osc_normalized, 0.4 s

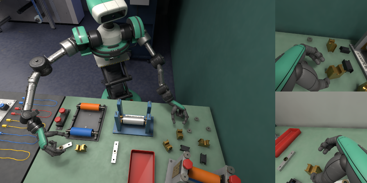R 651 -455 117, 27 76 -60, 94 -34 0, 59, tips 15 9 124, 24 84 126, 6 84 125, -10 40 66, -21 39 59. L 771 181 62, 72 -36 -59, -44 -90 1, 43, tips 15 -18 124, 24 -76 125, 7 -76 125, -10 -40 66, -21 -39 60. Base. Camera 1023 -222 849, -57 27 -78, 41 91 1

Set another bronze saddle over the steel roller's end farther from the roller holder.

[0.000, 0.000, 0.000, 0.000, 0.000, 0.000, -0.24, 0.000, 0.000, 0.000, 0.000, 0.000, 0.000, 0.000, 0.000, 0.000, 0.000, 0.000, 0.000, 0.000, 0.000, 0.000, 0.062, -0.016, -0.049, 0.000, 0.000, 0.000, 0.10, 0.000, 0.000, 0.000, 0.000, 0.000, 0.000, 0.000, 0.000, 0.000, 0.000, 0.000, 0.000, 0.000, 0.000, 0.000, 0.000, 0.000, 0.000]
